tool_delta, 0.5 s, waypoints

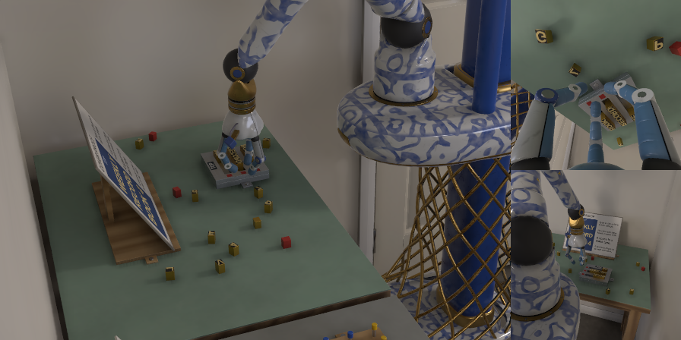R -67 923 1637, -2 100 8, -69 -7 72, 30, tips 0 -23 147, 20 11 146, -20 11 147. Base. Camera 990, -2 50 87, 100 5 0

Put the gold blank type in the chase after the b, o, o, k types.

R565398498504505405501t500500500i500500500m500501500
